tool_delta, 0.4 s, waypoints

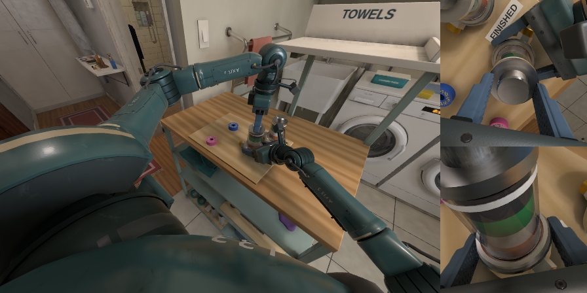R 135 410 444, -42 49 77, 87 -1 49, 77. L 136 298 443, 1 100 1, -32 1 -95, 47. Base. Camera 439, 0 68 74, 100 0 0

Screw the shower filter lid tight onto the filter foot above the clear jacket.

R501500499500501500490 L500500500499500403500
